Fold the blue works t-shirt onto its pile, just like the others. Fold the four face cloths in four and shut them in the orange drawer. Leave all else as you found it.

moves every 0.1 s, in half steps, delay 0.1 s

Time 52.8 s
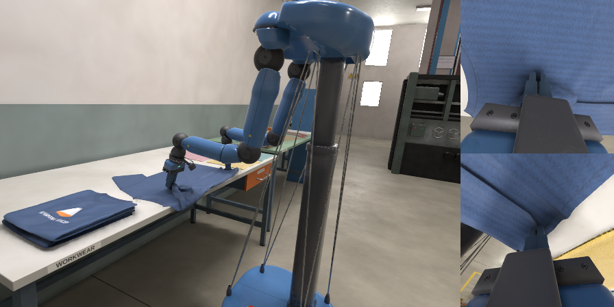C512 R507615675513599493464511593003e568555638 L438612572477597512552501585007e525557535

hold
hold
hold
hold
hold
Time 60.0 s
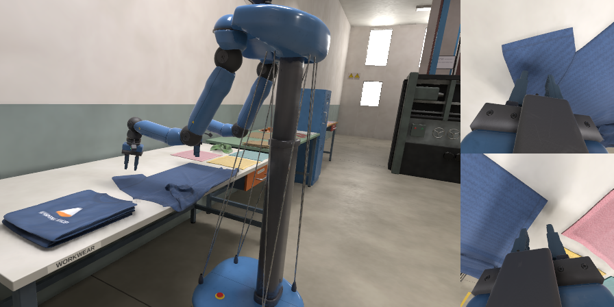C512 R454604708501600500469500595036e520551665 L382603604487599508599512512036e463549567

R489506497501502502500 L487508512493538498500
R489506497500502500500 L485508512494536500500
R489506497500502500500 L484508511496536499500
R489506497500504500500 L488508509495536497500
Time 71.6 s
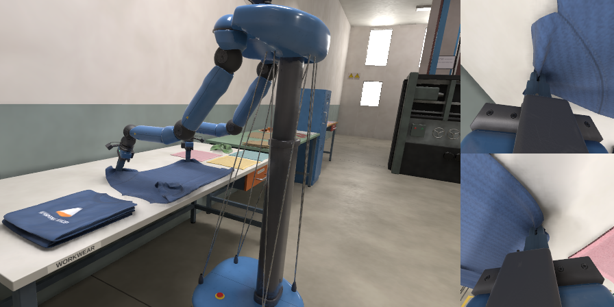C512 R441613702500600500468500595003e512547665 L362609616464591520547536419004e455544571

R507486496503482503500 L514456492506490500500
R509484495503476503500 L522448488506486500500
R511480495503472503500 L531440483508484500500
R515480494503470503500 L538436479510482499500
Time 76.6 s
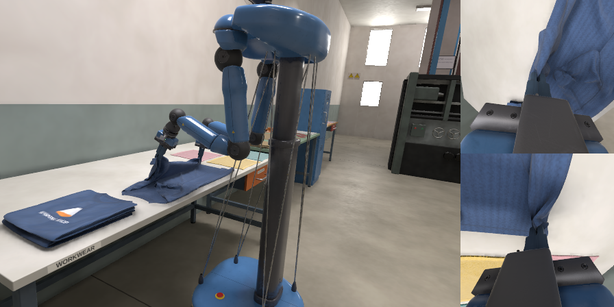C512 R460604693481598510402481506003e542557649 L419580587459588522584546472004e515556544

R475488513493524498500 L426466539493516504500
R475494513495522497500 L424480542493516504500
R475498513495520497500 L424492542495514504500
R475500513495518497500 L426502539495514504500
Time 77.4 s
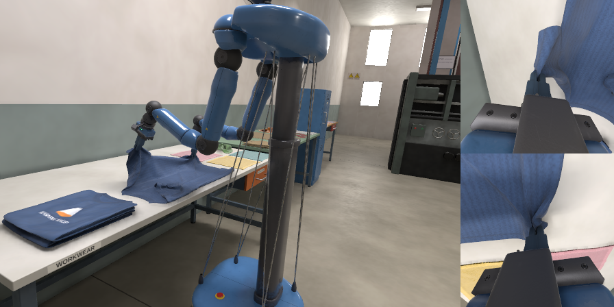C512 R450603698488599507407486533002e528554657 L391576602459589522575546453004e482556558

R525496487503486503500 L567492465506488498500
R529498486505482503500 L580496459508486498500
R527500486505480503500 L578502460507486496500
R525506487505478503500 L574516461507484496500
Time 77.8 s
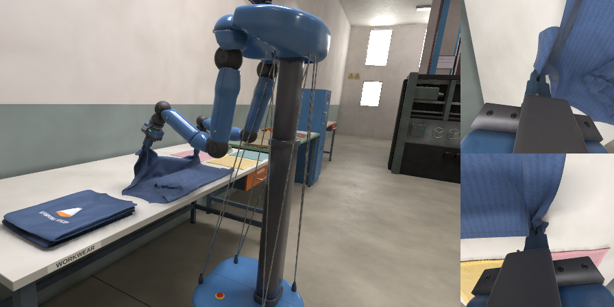C512 R455602695485599508404484523002e533556654 L405575595459588523579547461004e492558553

R525510487507478502500 L572528461507484496500
R523512487507478504500 L570538462507484496500
R523514487507478504500 L569544463507484496500
R520516490507478504500 L559548467507484496500
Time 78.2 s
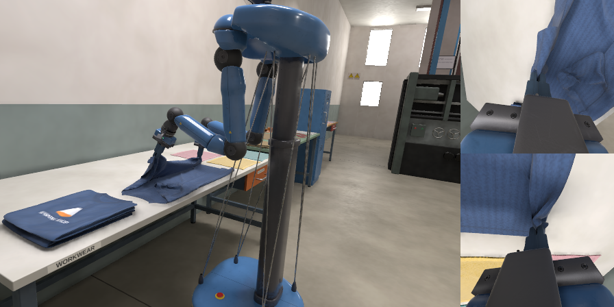C512 R460605692481598510402480505002e541557650 L420582586459588522585546474004e512557545

R518516491507480502500 L551548474507484496500
R514518492507482502500 L542550478507484494500
R511520493507482502500 L536552480506484492500
R511520495507482502500 L533554483504484493500
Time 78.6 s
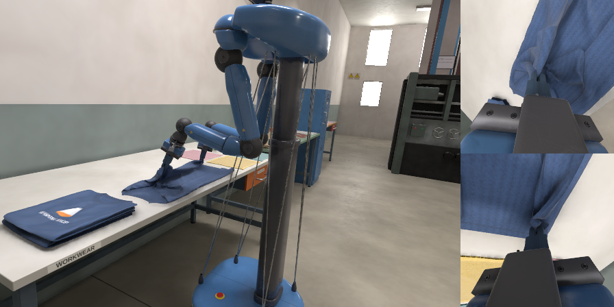C512 R464609690477597512403479490002e547558647 L431593580459589522589544487004e527552539

R511520495507484502500 L529556486504484493500
R509520495505488503500 L523552487504486493500
R505518496505490503500 L518548491504486493500
R504514499505492503500 L509536495503490495500
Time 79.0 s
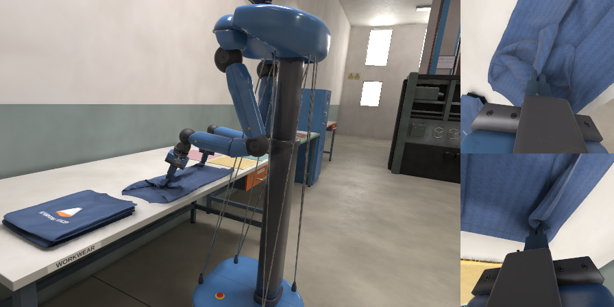C512 R466613689474596514405477478002e552558644 L437605577462590521592539499004e533550537

R502510499502494501500 L503522497501494498500
L502510499
hold
hold
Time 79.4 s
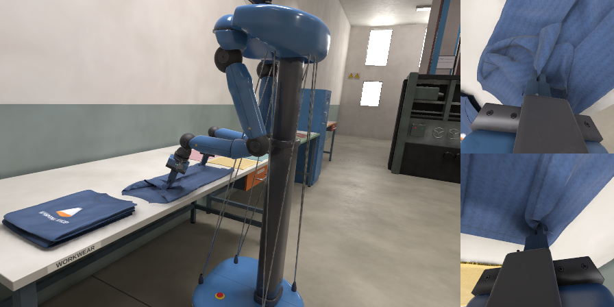C512 R466615689473595515406477475002e553558644 L438609577463591520593537503004e534550537

hold
hold
hold
R498500501500500500514 L500498500500500500512
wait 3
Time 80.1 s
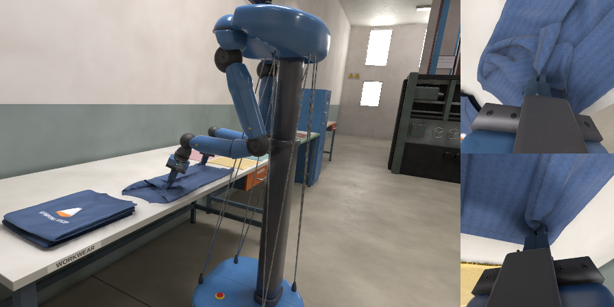C512 R466615689473595515406477475012e553558644 L438609577463591520593537503004e534550537

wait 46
R500500500500500500514 L500500500500500500514
hold
hold
hold
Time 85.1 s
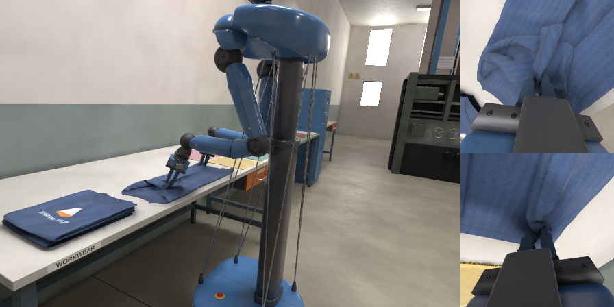C512 R466615689473595515406477475016e553558644 L438609577463591520593537503016e534550537

hold
hold
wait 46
R502500499
R504500501499500496500 L506500498499500498500
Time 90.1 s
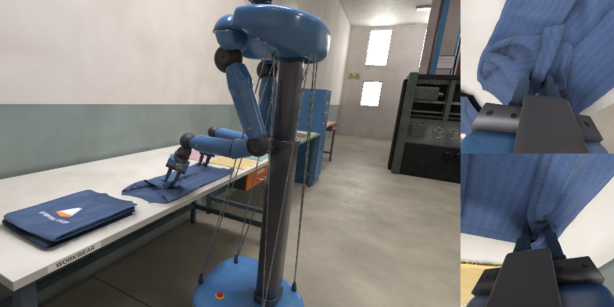C512 R466615689473595515406477475030e553558644 L438609577463591520593537503030e534550537

R509500502495500491500 L512500499498500494500
R513500503492500486500 L516498500496500493500
R518500503491500484500 L520498499496500493500
R522500504491500482500 L522500498495500491500
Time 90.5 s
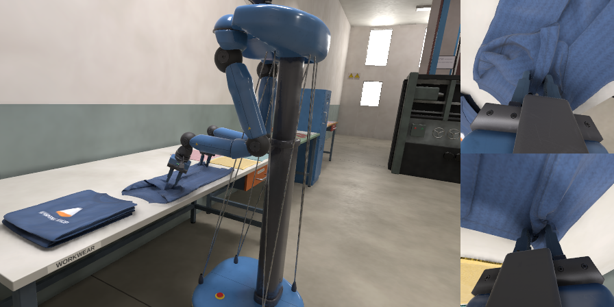C512 R468615690480597511404483476030e551558645 L440609577466592518594534502030e534549536

R526500505491500482500 L522498498495500491500
R531500506491500482500 L518496499495500491500
R535500507491500482500 L518498497495500491500
R535502507492500486500 L516496498495500491500
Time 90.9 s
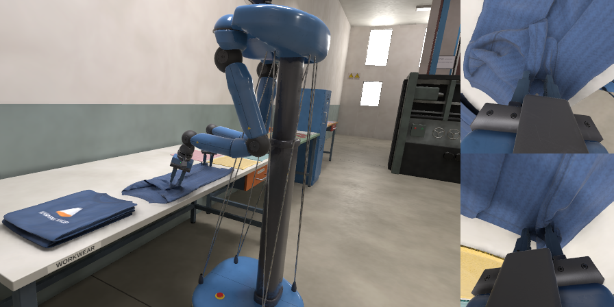C512 R474615691493600504403495476030e547558647 L445608576473595515596527501030e534549535

R531500506495502489500 L516492498495498491500
R524488504496504495500 L512482497495494491500
R519474503499508498500 L512472497497492488500
R516462500499512498500 L510466497499490490500
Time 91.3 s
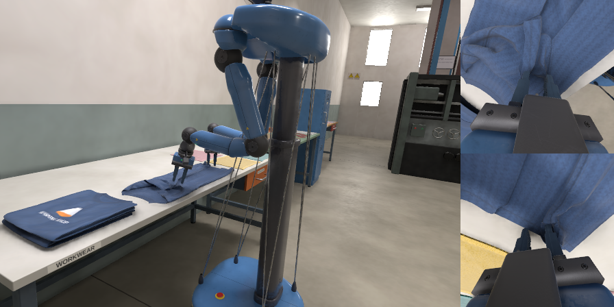C512 R481613692500600500402500479030e547558647 L448605575479597511598521503030e533550534

R512454497500514500500 L507460496501488496500
R509446493500516500500 L506454492501486498500
R506438492500516500500 L504448491501484498500
R504442493500514500500 L502452491503484497500
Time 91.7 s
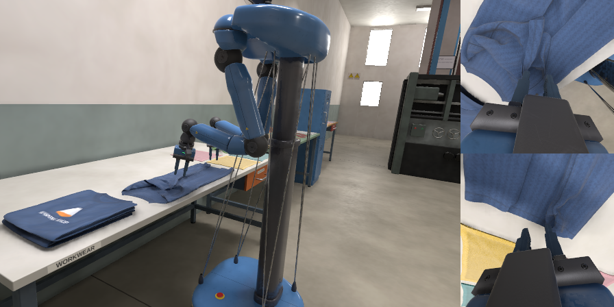C512 R483602691500600500401500490030e548558646 L450596574482598510598517513030e532550534

R503454495499512498500 L500460494502488499500
R499472498499508498500 L499478496500494500500
L498492501500498500500
hold
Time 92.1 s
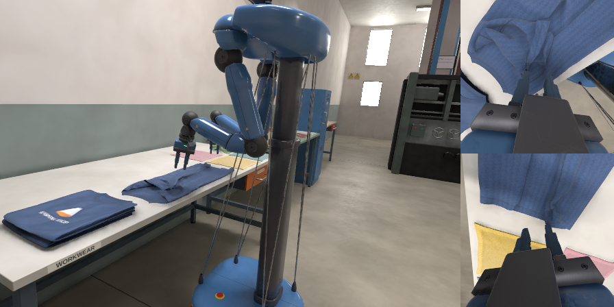C512 R484594690500600500400500497030e547558647 L450589573482598510597516520030e532550536

L500500500
hold
B500504506
B501511517
B501520531
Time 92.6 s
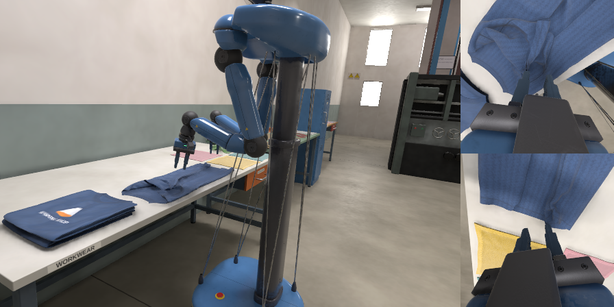C512 R483594689500600500400500497030e546558647 L450589572481598509596516521030e531550535

B502528543
B502536553
B502541562
B501545568
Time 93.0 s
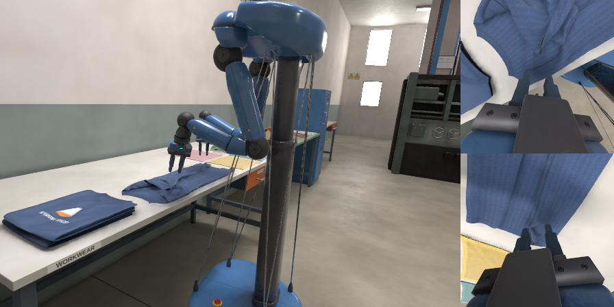C512 R465594672500600499401500484030e533558637 L446589551480598507593516533030e532550524

B501547572
R504498499 B501548574
B501547573
B501545570
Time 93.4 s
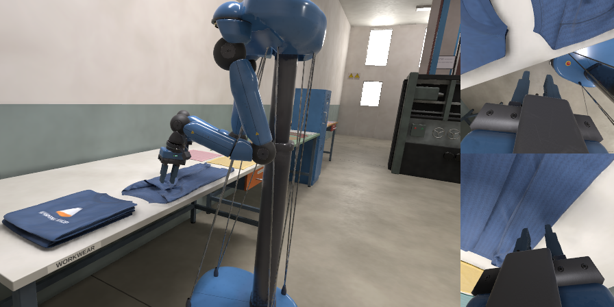C512 R439594634501600500407501463030e513558616 L447589513479598503584516552030e537550506

B501542564
B501536556
L503498503 B501529546
B501521534
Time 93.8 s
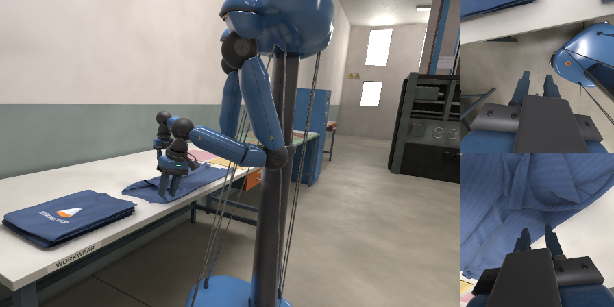C512 R424594596501600500416501446030e500558593 L455589479479598499572516568030e545550490

B501513520
B501505508
hold
hold
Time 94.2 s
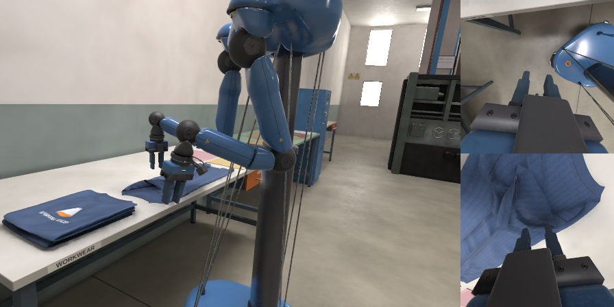C512 R420594583500600501420501440030e497558585 L460589468479598498567516573030e548550485

hold
hold
hold
hold
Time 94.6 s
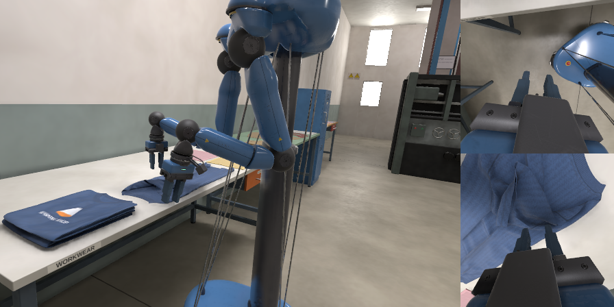C512 R420594584501600500420500440030e496558585 L460589469479598497567516573030e548550485

hold
hold
R495502497500498500500 L492504508502498499500
R490504492500494500500 L482512517503498497500
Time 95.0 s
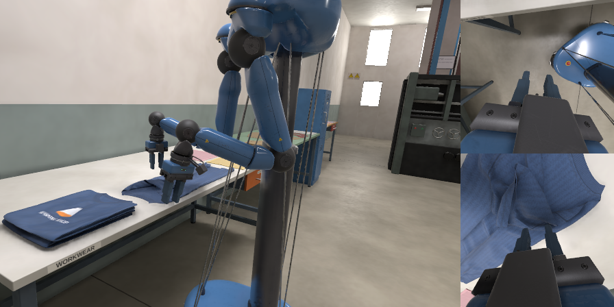C512 R420594583500600500420500440030e497558585 L460589469479598497567516572030e548550485

R481508484500490500500 L467522532505496495500
R473510478500488500509 L454528544507492494509
R470512475500486500500 L449528556507492494500
R470512475500486500518 L452526565507492494518
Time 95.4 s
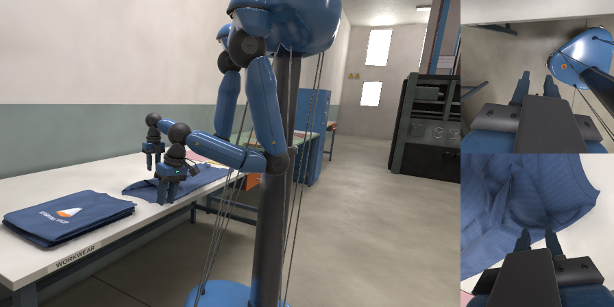C512 R416596580501600500424501435030e493558585 L453593475483598500564512576030e541553480

R472512474500486500500 L456524572506492492500
R474510474498486501500 L460522575504492493500
R474510474499486502500 L464518580504492493500
R474510472501484502500 L469516583504492493500
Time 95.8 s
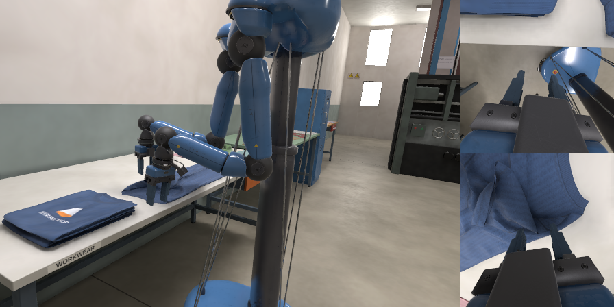C512 R410599575501600500432501427048e487557584 L443599491488599502560506580048e527557476

R473510470500484500500 L474514588502492493500
R475510470498486501500 L480512593502492491500
R477508469498486501500 L486508599500490492500
R479508468500486500500 L493504602500490494500
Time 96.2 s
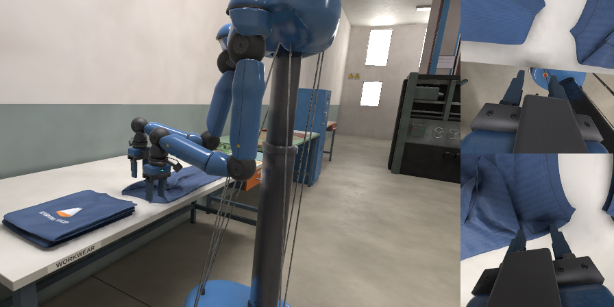C512 R404601568500600500441500420048e482556582 L438602510494600502555501583048e514558478

R479508468500486500500 L503502601498492494500
R482506472500486500500 L508502595498492494500
R485504477499490502500 L508500575499494496500
R491504484499494502500 L507498548499496498500
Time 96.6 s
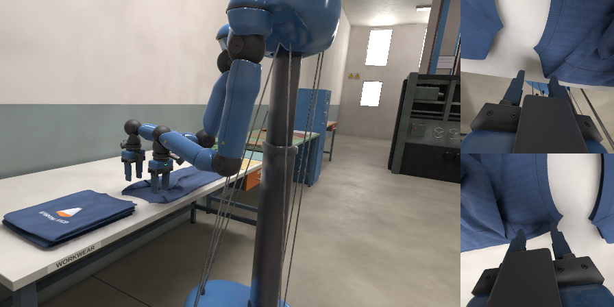C512 R399603562501600500450501414048e476555580 L438603532498600500549501587048e503557486

R496500493500496500500 L504498524501498498500
R499498498
hold
hold
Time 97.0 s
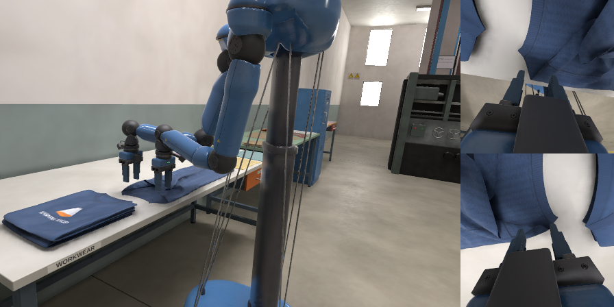C512 R398603560500600500453500412048e475554579 L439603538500600500548500588048e500556489

R493516504504500499500 L506516500502500499500
R486530508507500496500 L511534503504500499500
R481536507509500495500 L511542503506500498500
R481534507509500495500 L511540503505500496500
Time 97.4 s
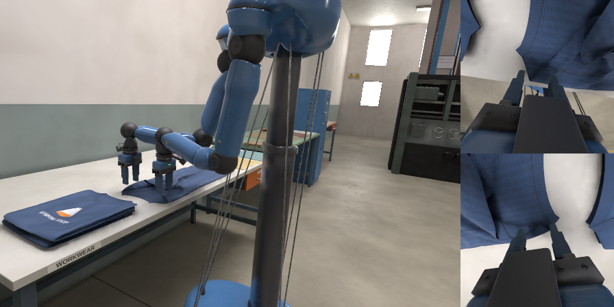C512 R397607560502600503453503412048e473554578 L440607539501600501548499588048e501557488

R489526505 L507530502
R497518503 L502518501
R501516502 L500514500
R502516499 L502516499
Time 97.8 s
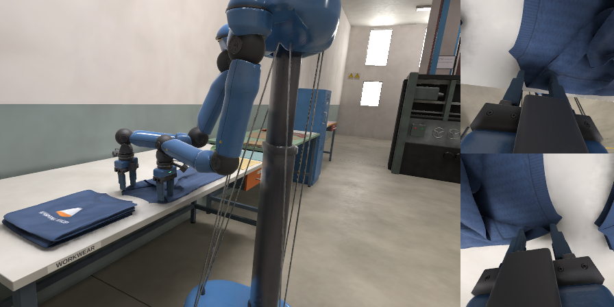C512 R394613561504600507453508412048e469552577 L441614539502600503547496588048e502557487

R500518500 L500516500
R500516500 L500514500
R500510500
hold
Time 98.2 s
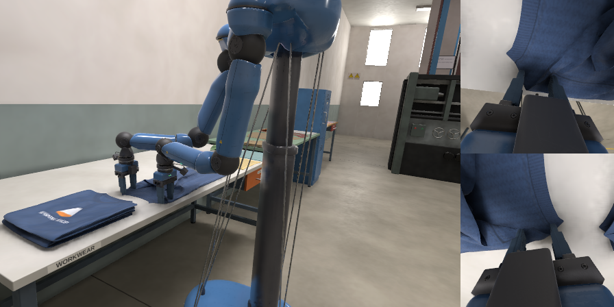C512 R394617562504600507453508412048e469552577 L441617539502600503548496588048e502557487

L500504500
hold
R500504500500500500490 L500504500500500500490
R500504500500500500490 L500504500500500500490
R500504500502500499490 L500504500500500500490
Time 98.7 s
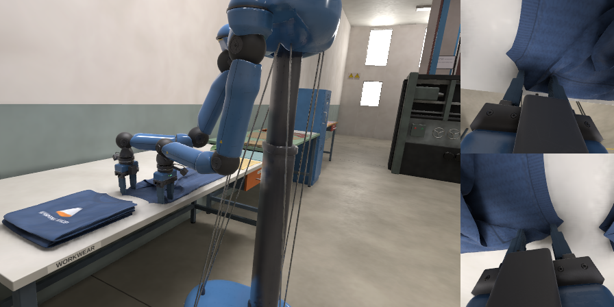C512 R394617561503600506453507412048e469552577 L441617539502600504547496588048e502557487

hold
hold
hold
R501504502500500500492 L499504498498500501492
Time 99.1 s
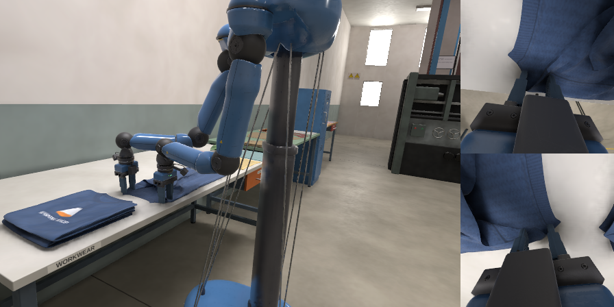C512 R394617561503600507453508412039e469552577 L441617539502600504548495588038e502557487

R503504503 L500504500
R504504505499500498492 L503504503500500500492
R504504507 L504504505
R504504507500500500490 L504506505498500501492
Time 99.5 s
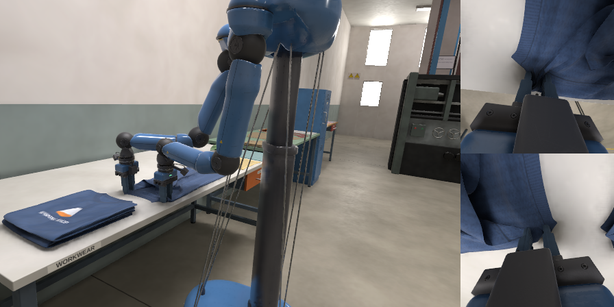C512 R394617562504600507453508412023e469552577 L442617540502600505548495588023e502557487

R505504509500500500490 L505504505
R504504507500500500494 L505504505498500499492
R504504507 L504506507499500498500
R504504507500500500495 L504506507
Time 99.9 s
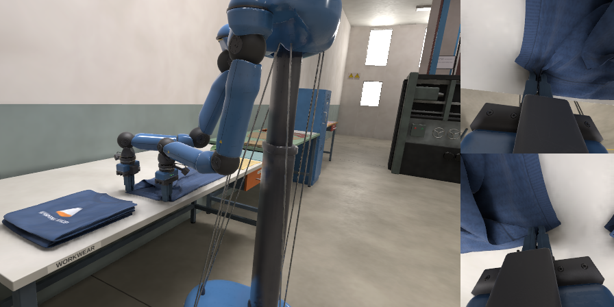C512 R395617563504600507453508412007e470553578 L442617541502600504548496588008e502557487

R505504509 L505506505
R505504509 L505506505
R504504507 L505506505
L504506505
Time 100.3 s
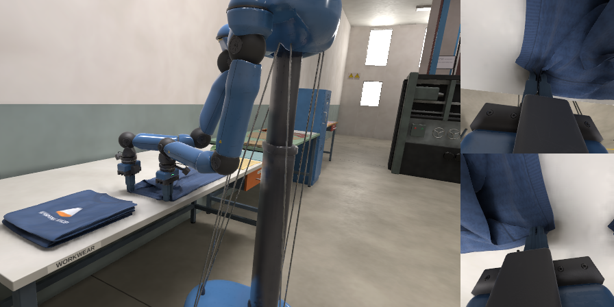C512 R396617565503600507453508412002e471553579 L443617542502600504547496588008e502557488

R501504504
hold
hold
hold
R501496502 L502496499
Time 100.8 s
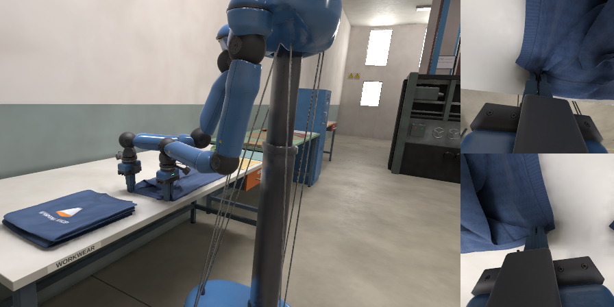C512 R396617565503600507453508412002e472553579 L443617543502600504547496588008e502557488

R498486501498500501500 L499486498498500501500
R496476499496500501500 L497476497
R495468497494500502500 L495468497496500501500
R495466497497500503500 L495466497
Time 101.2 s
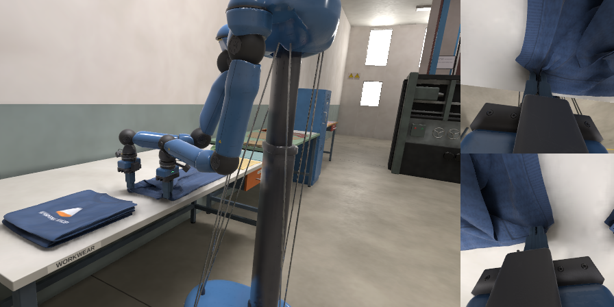C512 R395613565503600505453506412002e472553579 L443613542501600503547497588007e502557488

R497466497497500503500 L497466497498500501500
R495466495496500501500 L495466495498500501500
R495468497496500501500 L495466497496500501500
R495472497496500501500 L495470497
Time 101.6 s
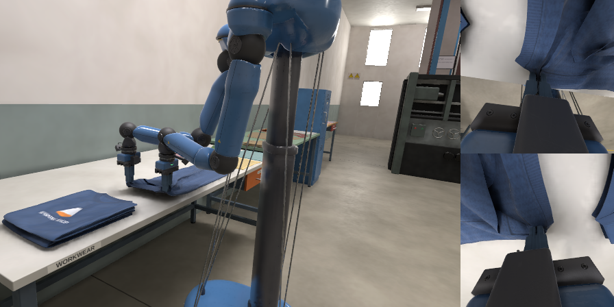C512 R394605564501600502453502412002e472553579 L442605542501600501547499588007e501556489

R498478499496500501500 L496478499
R498488499 L498488499
hold
hold
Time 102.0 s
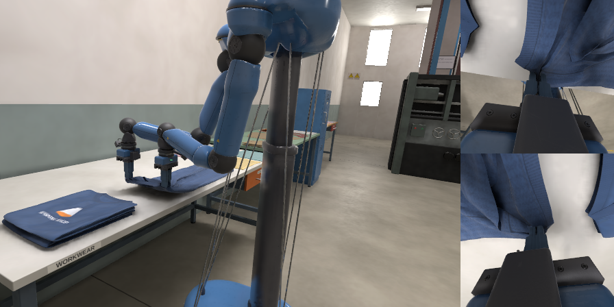C512 R394602564501600500453500412002e471553579 L441601541500600500547500588007e500556489

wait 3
R500498500 L502498499
R500490500e502492499 L502490499e502490499
R500474500e502476501 L500476500e502476499
R500460500e502464499 L500460500e500462500
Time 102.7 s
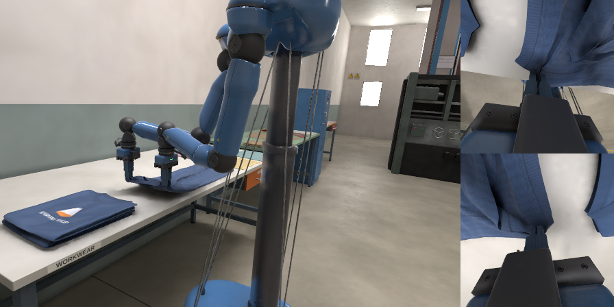C512 R394600564501600500453500412002e471552579 L441600541501600500547500588007e500556489

R500450500e500460500 L500450500e500458500
R500450500e500460500 L502450499e500458500
R500454500e502460499 L502456499498500501500e500460500
R500460500e502460499 L500462500e502460499
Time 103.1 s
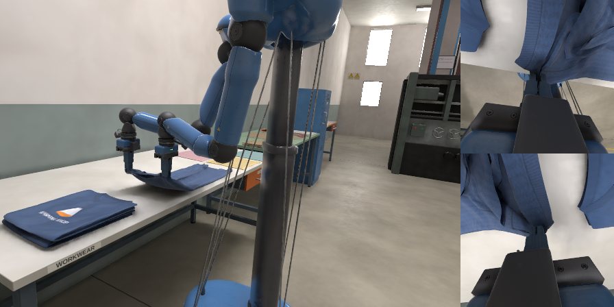C512 R394589564500600500453500412002e471544579 L441589541500600500547500588007e500547490

R500462500e502460499 L500462500e502460499
R500460500e502460499 L500458500e502460499
R500460500e502460499 L500458500e502460499
R500464500e502460501 L500464500e501460498
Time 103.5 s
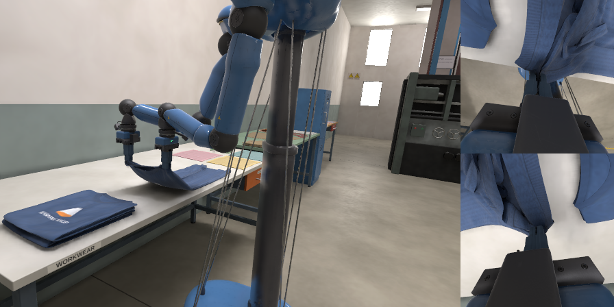C512 R394581564500600500453500412002e471535579 L441580541500600500548500588007e500538490

R502476499e504464501 L500478500e503464497
hold
hold
L500498500
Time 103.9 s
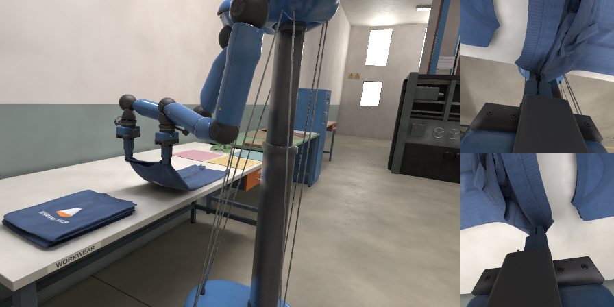C512 R394577564500600500453500412002e471528579 L441577541500600499548500588007e500531490

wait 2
R500498500
hold
B502502500
B506508500
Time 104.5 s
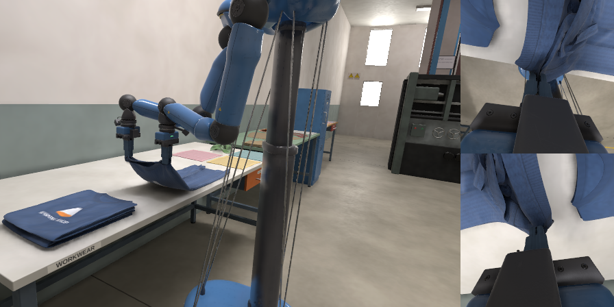C512 R394577564501600500453500412002e471528579 L441577542500600499548500588007e500531490

B512514500
B518521500
L496500493502500499500 B523527500
L496500493 B527532499
